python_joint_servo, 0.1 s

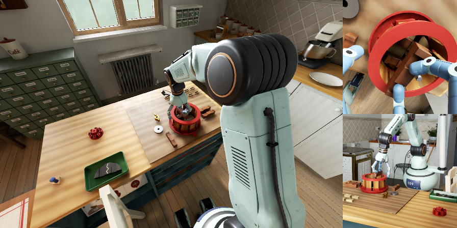R joints -1 22 93 -12 54 87, 509 -31 142, 3 -17 -99, 19 -97 17, 63, tips 0 -69 147, 23 11 132, -22 10 132. Torso joints 237. Base. Camera 50 184 664, 64 -22 -73, -33 -94 0
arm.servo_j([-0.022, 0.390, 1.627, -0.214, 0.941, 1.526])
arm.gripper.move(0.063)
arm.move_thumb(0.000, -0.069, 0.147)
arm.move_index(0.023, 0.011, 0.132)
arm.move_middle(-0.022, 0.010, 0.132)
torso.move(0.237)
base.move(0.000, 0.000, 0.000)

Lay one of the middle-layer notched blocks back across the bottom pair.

arm.servo_j([-0.019, 0.421, 1.615, -0.206, 0.939, 1.527])
arm.gripper.move(0.048)
arm.move_index(0.018, 0.010, 0.130)
arm.move_middle(-0.017, 0.010, 0.130)
